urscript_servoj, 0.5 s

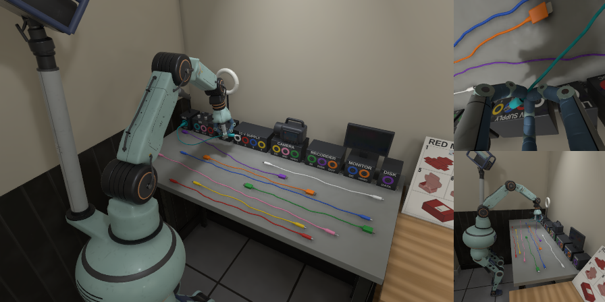R joints -9 36 81 -13 52 -19, 578 53 89, 8 -14 -99, 81 58 -2, 0, tips 0 -12 131, 2 2 131, -8 5 130. Torso joints 269. Base. Camera -436 -607 786, 70 46 -54, 52 -85 -4
servoj([-0.1554, 0.6261, 1.4196, -0.2225, 0.9061, -0.3370])
rq_move(255)
set_thumb([0.000, -0.012, 0.131])
set_index([0.002, 0.002, 0.131])
set_middle([-0.008, 0.005, 0.130])
set_torso([0.269])
set_base([0.000, 0.000, 0.0000])

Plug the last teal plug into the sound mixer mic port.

servoj([-0.2350, 0.6123, 1.4529, -0.2170, 0.8635, -0.5109])
rq_move(251)
set_thumb([0.000, 0.001, 0.122])
set_index([-0.014, -0.008, 0.114])
set_middle([0.008, -0.004, 0.116])
set_base([0.000, 0.000, 0.0001])
